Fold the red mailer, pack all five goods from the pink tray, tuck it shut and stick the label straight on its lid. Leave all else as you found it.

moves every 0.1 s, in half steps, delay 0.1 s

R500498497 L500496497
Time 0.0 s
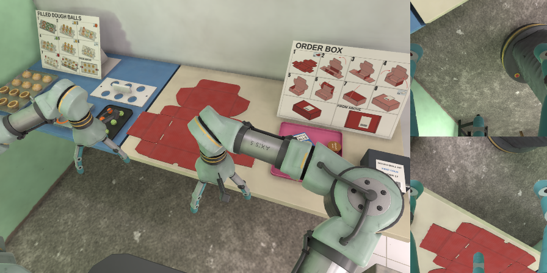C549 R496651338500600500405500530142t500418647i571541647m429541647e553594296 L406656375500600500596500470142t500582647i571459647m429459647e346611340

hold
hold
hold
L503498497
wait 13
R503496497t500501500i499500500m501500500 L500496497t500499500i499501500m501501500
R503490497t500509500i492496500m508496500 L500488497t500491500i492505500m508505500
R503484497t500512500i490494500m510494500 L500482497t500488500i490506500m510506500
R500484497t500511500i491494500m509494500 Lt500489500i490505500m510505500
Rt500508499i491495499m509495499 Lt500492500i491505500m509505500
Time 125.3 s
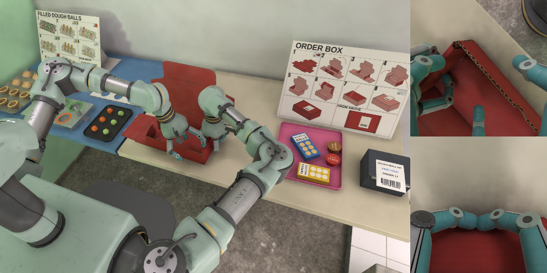C549 R495692407499600501417500444008t500490632i504503632m482511632e531638346 L471677395534594494439517423094t500555646i547472647m452473647e384603407

L497512500
Rt500502500
hold
Rt500502499 L499506499i497502501
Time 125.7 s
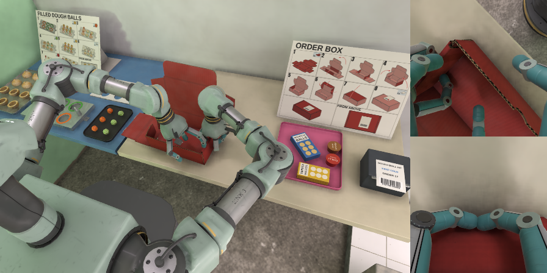C549 R494692407499600501417500444007t500491633i504503632m482511632e531638346 L471678395535593494439518423096t500555646i550472646m452473647e383604407

hold
Li496502501
hold
hold
Li495502501
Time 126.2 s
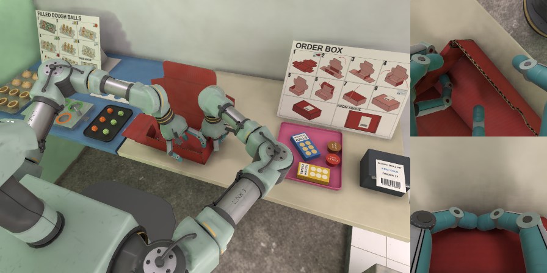C549 R494692407499600501417500444007t500491632i504503632m482511632e531638346 L471678395535593494439518423095t500555646i549472646m452473647e382605407

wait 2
Li494503501
hold
L497510500
L494516500i494503501
L494522500i493503501
L494524500i492503502
Rt500501499 L494524500
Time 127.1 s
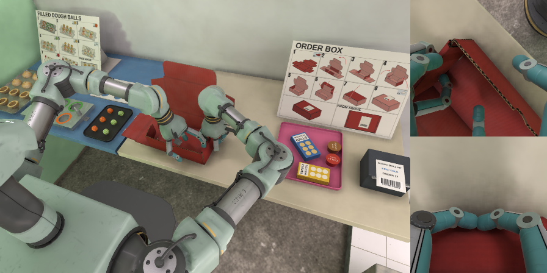C549 R494691407499600501417500444007t500491632i504503632m482510632e531638346 L470679396537593494439519423097t500555646i552471646m452473647e381606408

Li489505502
Li487505502
Li485506502
Li484506502
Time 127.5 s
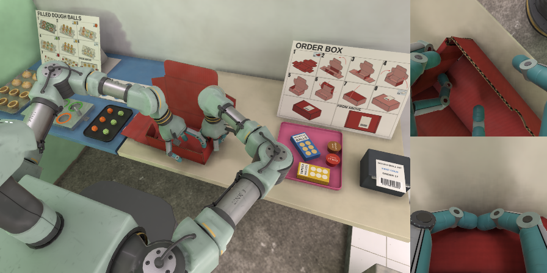C549 R494691407499600501417500444007t500490632i505503632m482510632e531638346 L470679396538592494439520423098t500555646i554471646m452473647e380606408

Li483506501
Li482507501
Li481507501
Li481507501
Li480507501
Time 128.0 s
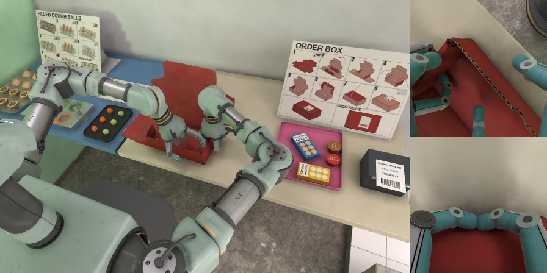C549 R494691407499600501417500444007t500490632i504503632m482510632e531638346 L470679396538592494439520423097t500555646i552471646m452473647e380606408

Li480508501
Li479508501
Li479508501
L494524500i478509501
